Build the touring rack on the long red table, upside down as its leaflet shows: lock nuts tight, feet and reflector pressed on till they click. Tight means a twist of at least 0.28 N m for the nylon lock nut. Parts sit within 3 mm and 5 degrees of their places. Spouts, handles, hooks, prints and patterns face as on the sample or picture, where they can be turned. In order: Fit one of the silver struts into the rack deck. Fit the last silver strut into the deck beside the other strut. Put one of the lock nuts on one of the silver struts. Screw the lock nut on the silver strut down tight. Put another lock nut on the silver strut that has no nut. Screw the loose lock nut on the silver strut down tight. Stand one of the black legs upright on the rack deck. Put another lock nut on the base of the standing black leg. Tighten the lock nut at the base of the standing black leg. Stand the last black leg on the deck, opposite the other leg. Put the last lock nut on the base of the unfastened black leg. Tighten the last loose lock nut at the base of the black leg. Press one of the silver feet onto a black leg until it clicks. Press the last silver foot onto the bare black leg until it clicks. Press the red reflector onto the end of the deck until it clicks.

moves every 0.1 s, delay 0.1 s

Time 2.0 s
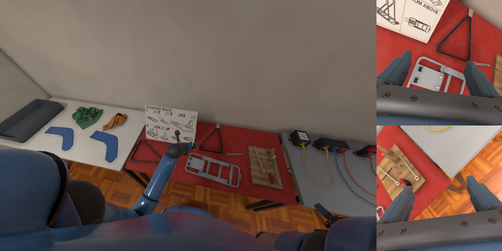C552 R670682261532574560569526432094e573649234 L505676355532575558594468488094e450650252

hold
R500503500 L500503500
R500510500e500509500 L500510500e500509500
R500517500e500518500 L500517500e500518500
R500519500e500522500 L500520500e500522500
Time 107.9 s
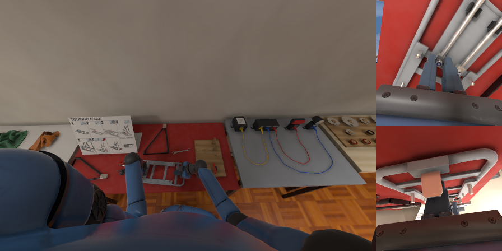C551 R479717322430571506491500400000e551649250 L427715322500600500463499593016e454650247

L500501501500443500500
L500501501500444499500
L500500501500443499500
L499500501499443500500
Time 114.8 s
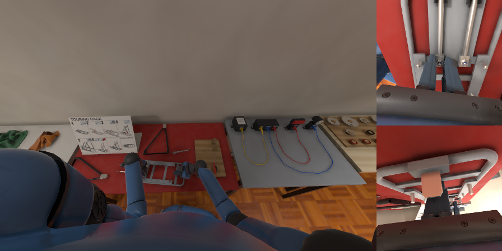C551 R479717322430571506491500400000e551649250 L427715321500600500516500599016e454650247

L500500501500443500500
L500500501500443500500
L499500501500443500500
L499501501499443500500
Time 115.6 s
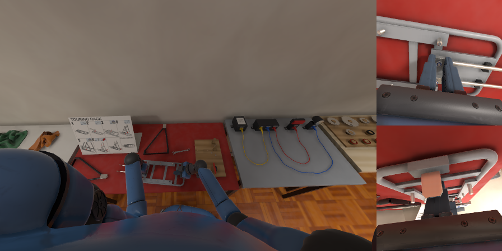C551 R479717322430571506491500400000e551649250 L427715321500600500400500501016e454650247

L500501500500443499500
L500501501500444499500
L500501501500444500500
L500500501499443500500
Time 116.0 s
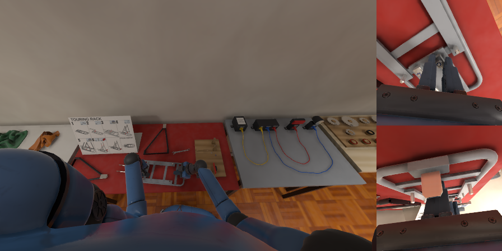C551 R479717322430571506491500400000e551649250 L427715321500600500434500425016e454650247

L500500501500443500500
L499500501500443500500
L500501501500443500500
L500501501500443500500
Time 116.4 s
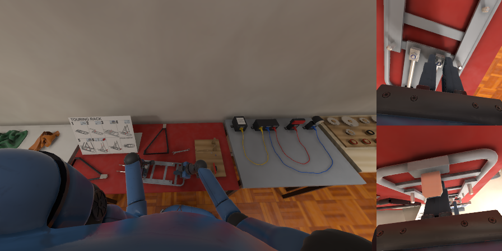C551 R479717322430571506491500400000e551649250 L427715321500600500514500401016e454650247

L500500501500444500500
L500500501500444500500
L500500501500445500500
L499501501500455500500
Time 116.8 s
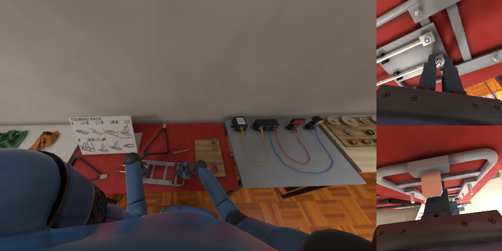C551 R479717322430571506491500400000e551649250 L427715322500600500583500445016e454650247

L499501501500468500500
L500500501500482500500
hold
hold
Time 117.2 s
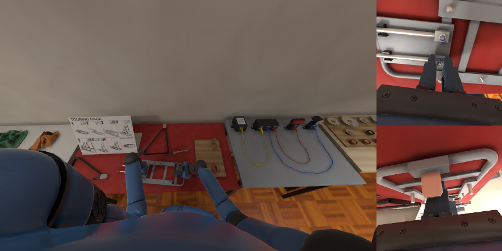C551 R479717322430571506491500400000e551649250 L427715322500600500599500483016e454650247

hold
L500501501500500500484
hold
hold
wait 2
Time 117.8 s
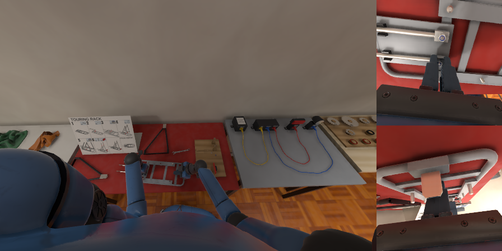C551 R479717322430571506491500400000e551649250 L427715322500600500599500483009e454650247

hold
L500500501500509500500
L500501501500525500500
L500501501499539500500
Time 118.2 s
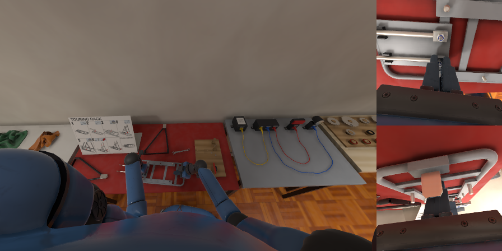C551 R479717322430571506491500400000e551649250 L427715322500600500596500473009e454650247

L500501501499548500500
L500501501500553500500
L500501500500555500500
L500501500500555500500
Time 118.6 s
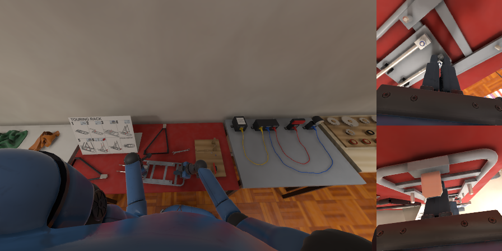C551 R479717322430571506491500400000e551649250 L427715322500600500554500416009e454650247

L500501500500554500500
L500501501499554500500
L500501501499555500500
L500501500500555500500
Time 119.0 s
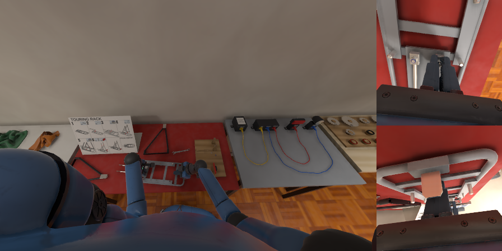C551 R479717322430571506491500400000e551649250 L427715322500600500475500403009e454650247

L500501500500555500500
L500501500499555500500
L500501500499554500500
L500501500500554500500
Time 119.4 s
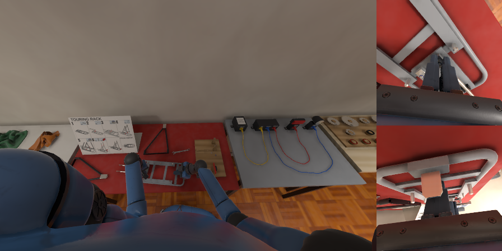C552 R479717322430571506491500400000e551649250 L427715322500600500412500453009e454650247

L500501500500555500500
L500500500500555500500
L500500500500555501500
L500500501500555501500
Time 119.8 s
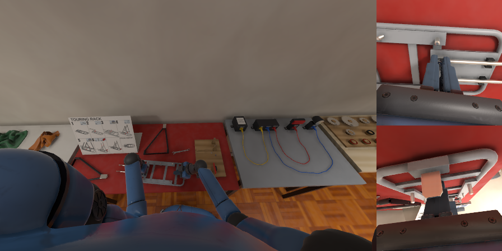C552 R479717322430571506491500400000e551649249 L427715321500600501405500532009e454650247

L500500501499555500500
L500500500499549500500
L500500500500537500500
L500500500500524500500
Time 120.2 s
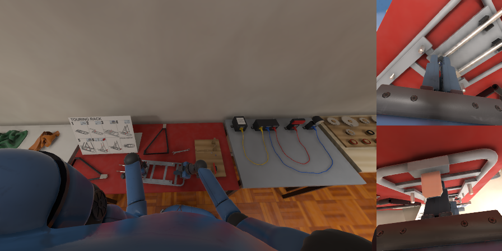C552 R479717322430571506491500400000e551649249 L427715321500600500457500590009e454650247

L500500500500511500500
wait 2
L500500501500500500510
L500500501500500500507
hold
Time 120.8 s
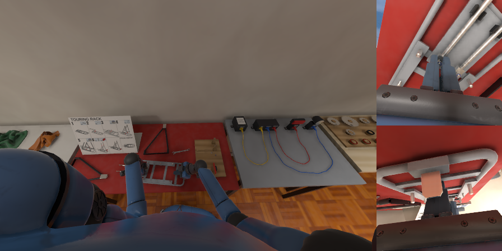C552 R479717322430571506491500400000e551649250 L427715322500600501467499594009e454650247

hold
hold
hold
hold
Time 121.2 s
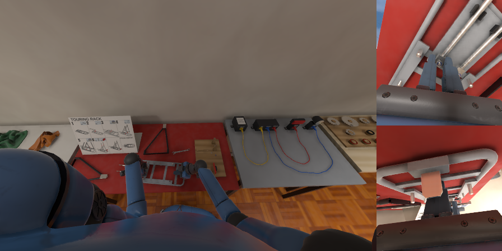C551 R479717322430571506491500400000e551649250 L427715322500600501467499594016e454650247

hold
L499501501499499500500
L499501501499498500500
L500501501500498500500
L500501500500499500484
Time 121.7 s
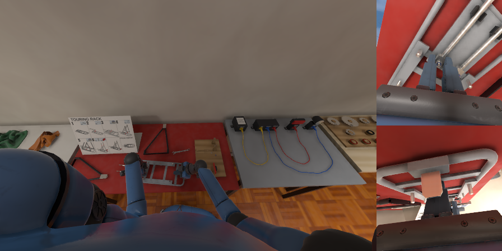C551 R479717322430571506491500400000e551649250 L427715322500600500465500594016e454650247

hold
hold
L500500501
hold
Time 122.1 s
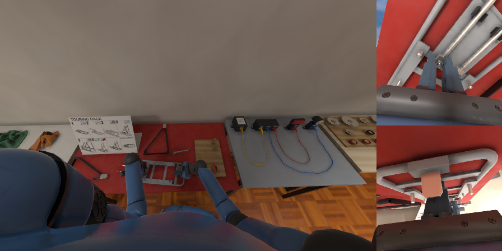C551 R479717322430571506491500400000e551649250 L427716321500600500464500593012e454650247

L500500501
L500500501500502500500
L500500501500513500500
L500500501500525500500
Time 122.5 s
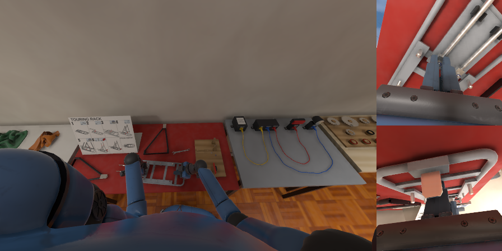C551 R479717322430571506491500400000e551649250 L427716321500600500472500596009e454650247

L500500501500529500500
L500500501500525500500
L500500501500515500500
hold
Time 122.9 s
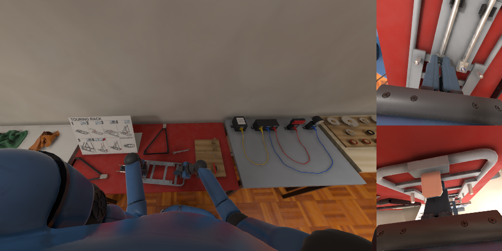C551 R479717322430571506491500400000e551649250 L427716321500600500504500600009e454650247

hold
L500500501500500500510
L500500501500500500507
hold
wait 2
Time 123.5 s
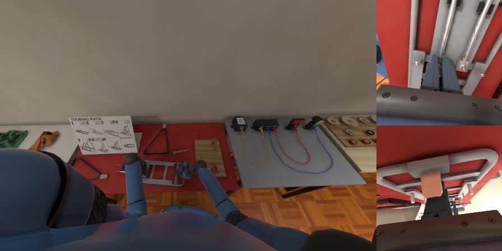C551 R479717322430571506491500400000e551649250 L427715322500600500506500600013e454650247

hold
hold
hold
L500501501499500500500
hold
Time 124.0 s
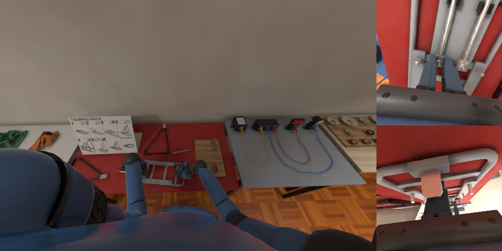C551 R479717322430571506491500400000e551649250 L427716322500600500506500600016e454650247

hold
L500500500500499500484
hold
hold
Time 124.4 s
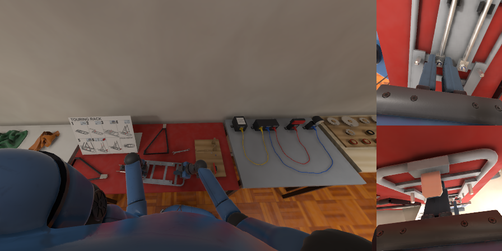C551 R479717322430571506491500400000e551649250 L427715321500600500506500600016e454650247

hold
hold
hold
L499501501500502500500
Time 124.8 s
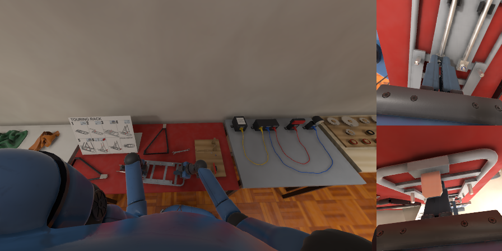C551 R479717322430571506491500400000e551649250 L427715321500600500506500600009e454650247

L499501501500513500500
L499501501500525500500
L499501501500529500500
L499501501500526500500
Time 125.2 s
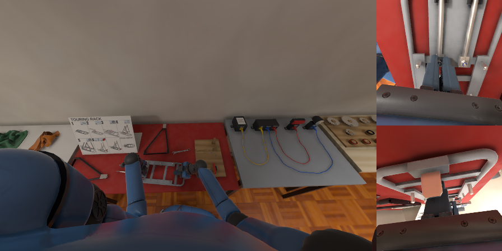C551 R479717322430571506491500400000e551649250 L427715321500600500529500596009e453650247

L499501501500516501500
hold
L500501501500502500500
hold
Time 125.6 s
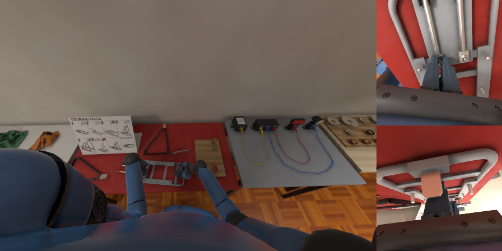C551 R479717322430571506491500400000e551649250 L427715321500600500546500589009e454650247

L500501501499501500510
L499501501499501500507
hold
hold
hold
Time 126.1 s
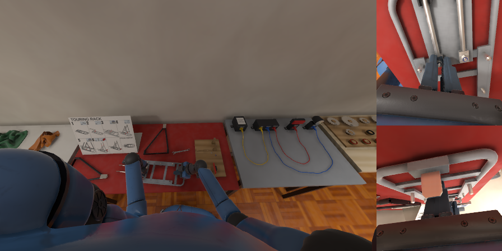C551 R479717322430571506491500400000e551649250 L426715321500600500547500588019e453650247

L500500501
hold
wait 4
L500501501500497500500
L500501501500494500500
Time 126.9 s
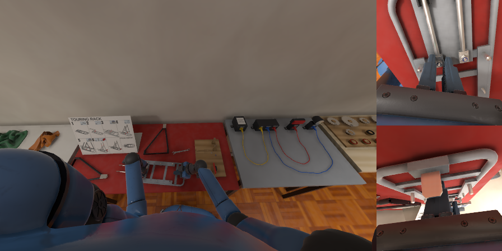C551 R479717322430571506491500400000e551649250 L427715322500600500547500588016e454650247

L500500501500493500500
L500500501500494500484
hold
L500501501500499500500
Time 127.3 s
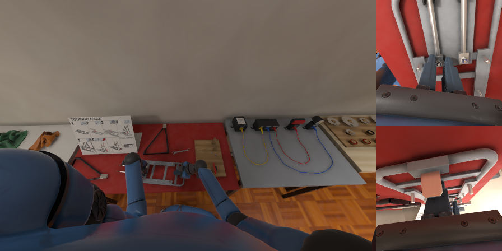C551 R479717322430571506491500400000e551649250 L427715322500600500539500592016e454650247

hold
hold
hold
L500501501500501500500
L500501501500508500500
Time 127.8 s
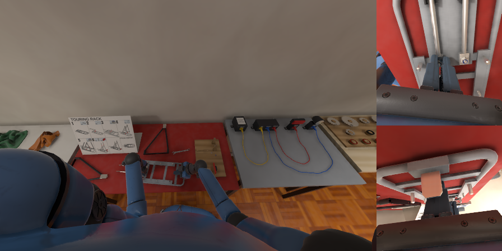C551 R479717322430571506491500400000e551649250 L427715322500600500538500592009e454650247

L500501501500516500500
L500501501500519500500
L500500501500518500500
L500500501500511500500
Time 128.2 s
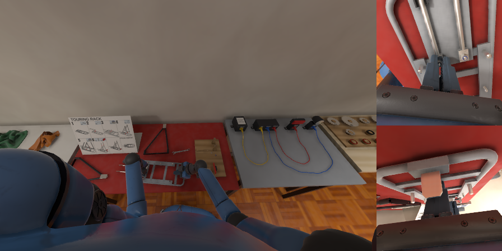C551 R479717322430571506491500400000e551649250 L427715322500600500556500583009e454650247

hold
hold
L500500501500502499510
L500500501500502499506
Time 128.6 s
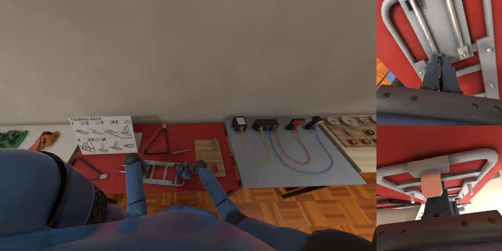C551 R479717322430571506491500400000e551649250 L427715321500600500561500579009e454650247

hold
L500501501500501500500
L499501501
hold
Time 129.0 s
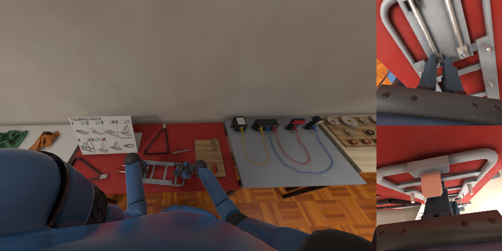C551 R479717322430571506491500400000e551649250 L427716321500600500562500578015e454650247

hold
hold
L500500501500497500500
L501500501499494500500
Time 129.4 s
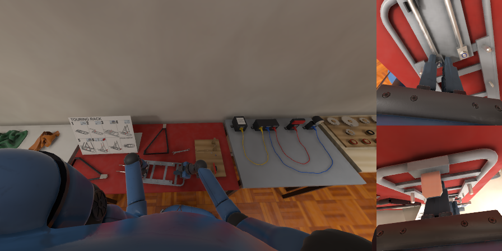C551 R479717322430571506491500400000e551649250 L427715322500600500561500579015e454650247

L501501501499493500500
L500501501500494500485
L499500501500496500500
hold
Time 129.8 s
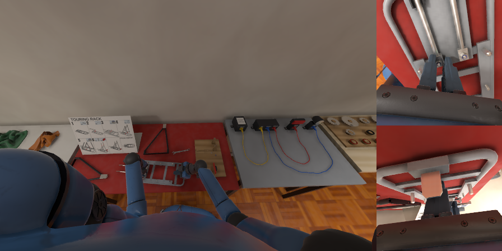C551 R479717322430571506491500400000e551649250 L427716322500600500554500584015e454650247

hold
hold
L500501501
L500501501500502500500
L500501501500509500500
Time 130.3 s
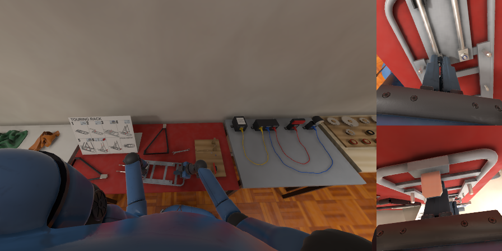C551 R479717322430571506491500400000e551649250 L427715322500600500554500584009e454650247

L500501501500517500500
L500501501500520500500
L500501501500518500500
L500501501500511500500
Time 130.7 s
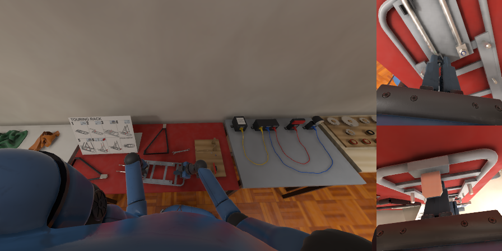C551 R479717322430571506491500400000e551649250 L427715322500600500570500571010e454650247

hold
hold
L500501501500501500510
L500501501500501500506
hold
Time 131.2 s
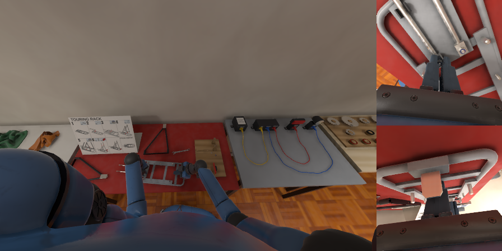C551 R479717322430571506491500400000e551649250 L427715322500600500574500567010e454650247

hold
hold
hold
hold
hold
